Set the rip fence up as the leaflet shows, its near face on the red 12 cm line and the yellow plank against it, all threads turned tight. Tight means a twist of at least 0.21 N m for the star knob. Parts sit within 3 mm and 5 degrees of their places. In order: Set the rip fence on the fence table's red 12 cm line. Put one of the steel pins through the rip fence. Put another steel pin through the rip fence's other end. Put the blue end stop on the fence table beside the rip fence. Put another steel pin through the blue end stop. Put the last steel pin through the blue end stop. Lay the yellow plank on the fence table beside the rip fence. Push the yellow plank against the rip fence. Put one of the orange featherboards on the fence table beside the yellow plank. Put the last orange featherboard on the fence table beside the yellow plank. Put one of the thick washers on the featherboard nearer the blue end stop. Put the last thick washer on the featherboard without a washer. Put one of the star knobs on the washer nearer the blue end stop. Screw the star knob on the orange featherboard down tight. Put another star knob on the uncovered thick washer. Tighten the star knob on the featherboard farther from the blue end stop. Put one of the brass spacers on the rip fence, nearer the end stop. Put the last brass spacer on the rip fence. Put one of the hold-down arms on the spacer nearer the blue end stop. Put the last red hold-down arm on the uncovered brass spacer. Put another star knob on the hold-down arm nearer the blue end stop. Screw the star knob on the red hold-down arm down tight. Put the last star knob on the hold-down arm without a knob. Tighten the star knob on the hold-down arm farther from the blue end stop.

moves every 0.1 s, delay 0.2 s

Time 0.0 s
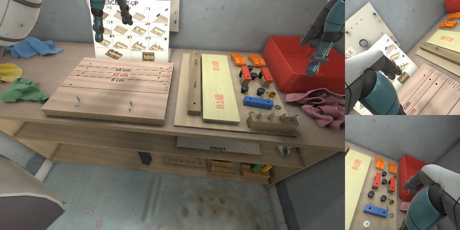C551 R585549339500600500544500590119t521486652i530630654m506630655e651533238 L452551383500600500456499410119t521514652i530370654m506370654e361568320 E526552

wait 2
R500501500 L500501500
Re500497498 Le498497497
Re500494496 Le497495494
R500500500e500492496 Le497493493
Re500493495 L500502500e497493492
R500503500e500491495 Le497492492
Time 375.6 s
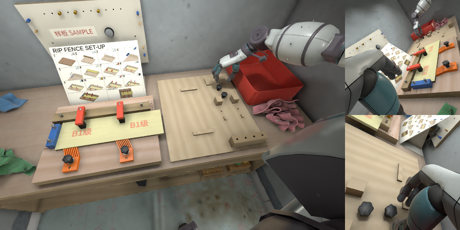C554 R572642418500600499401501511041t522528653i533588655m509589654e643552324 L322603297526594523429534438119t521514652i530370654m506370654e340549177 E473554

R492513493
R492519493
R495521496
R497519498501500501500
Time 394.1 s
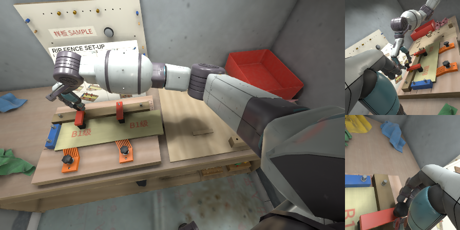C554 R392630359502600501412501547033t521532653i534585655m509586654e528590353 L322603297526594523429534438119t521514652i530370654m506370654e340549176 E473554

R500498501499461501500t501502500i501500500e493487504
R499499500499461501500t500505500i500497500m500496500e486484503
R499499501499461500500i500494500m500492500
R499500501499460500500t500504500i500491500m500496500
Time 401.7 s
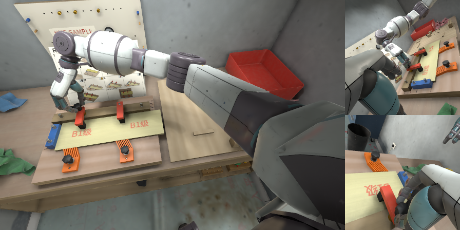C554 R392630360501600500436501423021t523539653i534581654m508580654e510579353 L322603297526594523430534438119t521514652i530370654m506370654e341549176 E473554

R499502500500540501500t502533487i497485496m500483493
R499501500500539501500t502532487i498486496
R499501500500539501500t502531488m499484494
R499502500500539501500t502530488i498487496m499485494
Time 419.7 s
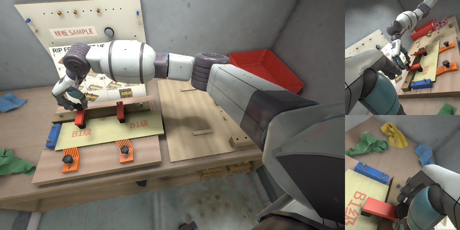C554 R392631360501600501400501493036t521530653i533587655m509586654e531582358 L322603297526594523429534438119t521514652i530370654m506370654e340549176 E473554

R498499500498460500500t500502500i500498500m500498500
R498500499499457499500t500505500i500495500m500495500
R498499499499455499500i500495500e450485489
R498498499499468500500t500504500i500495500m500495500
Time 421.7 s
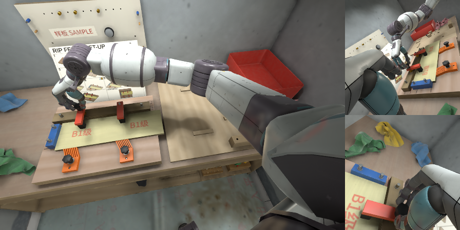C554 R392631360500600499401500513021t521537653i534579654m509579654e531587355 L322603297526594523430534438119t521514652i530370654m506370654e340549177 E473554

R500501499501544500500t503524492i497488496
R500501499501549499500t503523493m500489496
R500501499501553499500t502513497i499493498m500494498
R499501499501555498500t500501500i501499500m500499500e450511477
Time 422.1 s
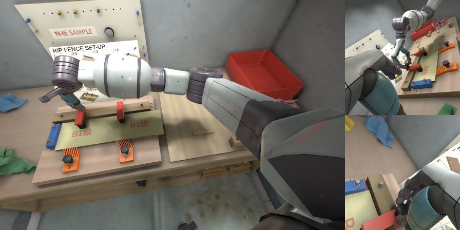C554 R392631359499600499422500562022t521537653i534579654m508579654e528593352 L322603297526594523429534438119t521514652i530370654m506370654e340549177 E473554

R500500499501536498500t501500500i501501500m500501500
R500500499501494498500t501500500i500501500
R501500500501462498500t501500500i500502500m500500499e532490518
R503500501500450499500t500499500m500501500
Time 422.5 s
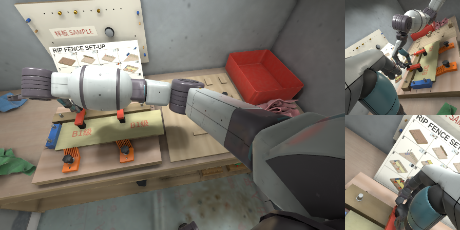C554 R392631359498600499479501598024t520535653i535579655m509581655e512598344 L322603297526594523429534438119t521514652i530370654m506370654e341549177 E473554

R503499501500449500500t500496499i500505500m500504500e539485519
R501500501499451501500t500494500i499506500m500505500
R499500501499453501500t500496500i498506500e523477516
R499501501499457501500i499502500
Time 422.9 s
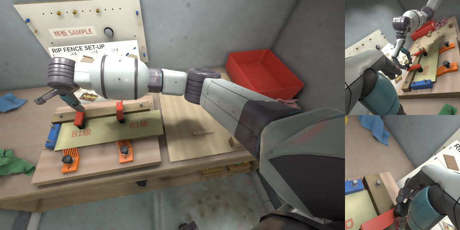C554 R392631359501600500425500566029t521534653i535583655m509583654e525593351 L322603297526594523429534438119t521514652i530370654m506370654e340549176 E473554

R500499502498460501500
R501500501498461500500i500498500
R500499501499462500500i500499500
R499500500499462500500
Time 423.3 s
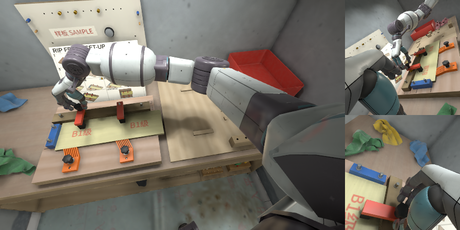C554 R392631359501600500400501501037t521530653i534587655m509587654e532585356 L322603297526594523430534438119t521514652i530370654m506370654e340549177 E473554

R499501500499460500500
R498500500499458500500e463490494
R498500500499456499500t500503500i500496500m500497500e455481493
R499499500499453499500t500506500i500494500m500494500
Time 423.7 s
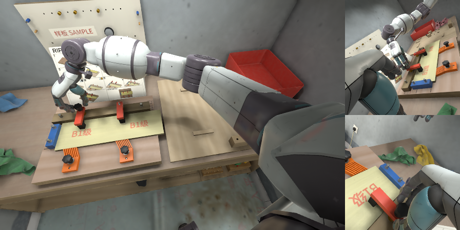C554 R392631360500600501412501453037t521529653i534586655m509587654e524582356 L322603297526594522429534438119t521514652i530370654m506370654e340549177 E473554

R499499500499459499500t500504500i500494500
R499499499500477499500t500504500i500499500m500495500
R500499500500492499500t500503500m500501500
R501499500i500496499m500499499
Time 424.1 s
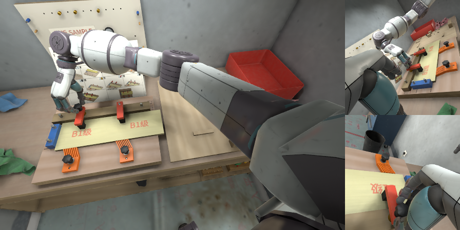C554 R392631360500600500460500408027t521534653i534581655m509581655e505576351 L322603297526594522429534438119t521514652i530370654m506370654e341549177 E473554

Rt502516495i499489497m500492496
R500500500500507500500t504529490i498483495m499484494
R500501500501524500500t504531489i497483495m499484494e531507511
R501501500501538500500t504533487i497483494m499483493
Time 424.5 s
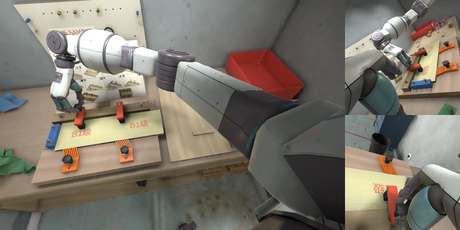C554 R392631360501600500463500407024t521536653i534580654m509581654e501575350 L322603297526594523429534438119t521514652i530370654m506370654e340549176 E473554

R502501500500544501500t504532488m500485494
R501501501500544501500t505530488i498485495e547508512
R501501500500541501500t506529489i498486495m500486494
R501502500500539501500t507526491i497488496e531508504
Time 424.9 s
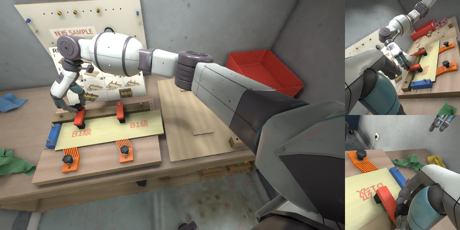C554 R392631360501600500419501441021t518537652i534578654m509580654e517579355 L322603297526594523429534438119t521514652i530370654m506370654e340549177 E473554

R501501500500538501500t509525492m499486495
R501501501500538501500i497490497
R501501501501533501500t512524492
R500500501500494500500
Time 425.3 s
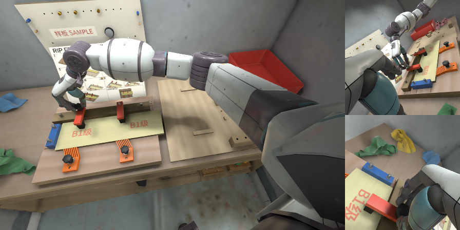C554 R392631359501600500400501493021t515538652i534577654m509581654e530581358 L322603297526594523430534438119t521514652i530370654m506370654e340549177 E473554

Rt512523493m499484494
hold
hold
hold
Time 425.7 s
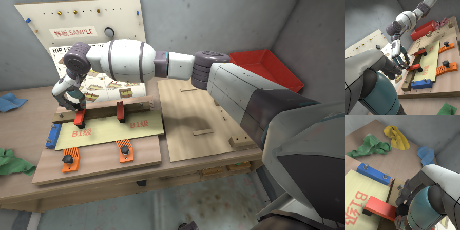C553 R392631359500600500400500496021t520537652i534577654m509581654e531581358 L322603297526594523430534438119t521514652i530370654m506370654e340549177 E473554

Rt505518495i498493498m500490496
Rt502506499i499497500m500496499
Rt500499500i500501500m500501500
hold
R500501501
Rt501500500i500501500m500501500
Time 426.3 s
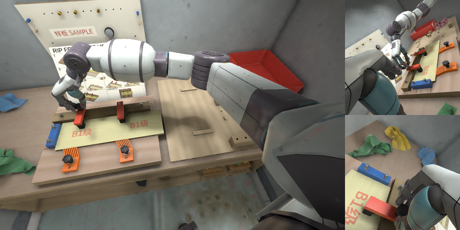C554 R392631359500600499400500495023t520536653i534577655m508581654e531581358 L322603297526594523429534438119t521514652i530370654m506370654e340549177 E473554

Rt500498500i500503500m500503500
Rt500493500i499509500m500507500
Rt501490500i499512500m500508500
Rt501493500i499508500m501505500
Ri500503500
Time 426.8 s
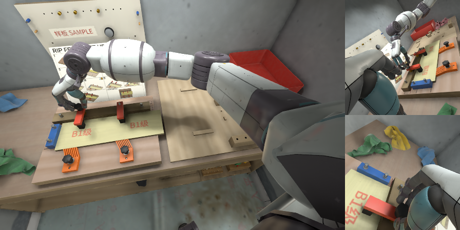C554 R392631360500600499400500495035t520531653i534585654m508587654e531581358 L322603297526594523429534438119t521514652i530370654m506370654e340549177 E473554

hold
R500498499
R500489500
R501480501t500501501i500499500m500498500
R508478502500502500500t500502500m500499500
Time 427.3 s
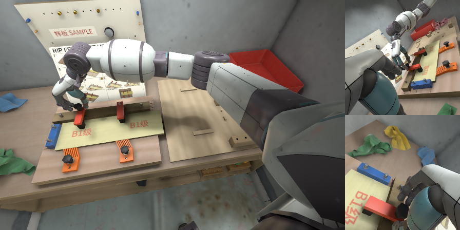C554 R392631359500600499400500495045t521526653i534591654m509591654e531581358 L322603297526594523429534438119t521514652i530370654m506370654e340549177 E473554

R519483503500505500500t501508499i499496500m500496499
R537488508500511500500t500501500i499500500m500499500
R553490511500515500500t500505500i500498500m500497500
R563493513500517500500t499497500i501500500m500501500
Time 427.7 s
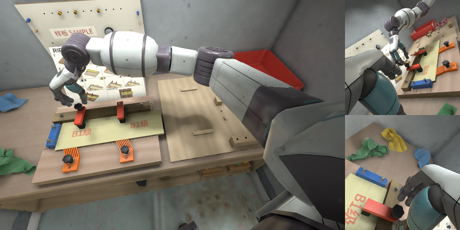C554 R395624360500600499400500497042t521527653i534590654m509589654e535578360 L322603297526594523430534438119t521514652i530370654m506370654e340549177 E473554

R565495513499518500500t500497500m500501500
R566498513499519499500i500501500e563496496
R565498513500518499500e562493493
R564499513500518499500e560493490
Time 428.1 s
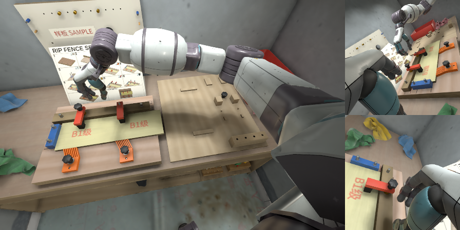C554 R417620365500600500402500520038t521530653i534588654m509588654e560578360 L322603297526594523430534438119t521514652i530370654m506370654e340549177 E473554

R565501514499519499500e558494486
R566501514499519499500e557492483
R566501514500518499500e556490481
R565503513500518499500e554488479
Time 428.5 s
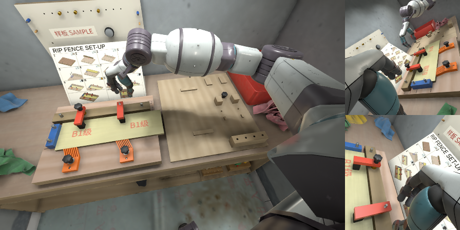C554 R449619371499600499413500549041t522527653i534589654m509588654e587575356 L322603297526594523430534438119t521514652i530370654m506370654e340549177 E473554

R564504513500518499500e552487477
R564502514500518499500e550484474
R565505513500519499500e547482473
R565505513500519499500
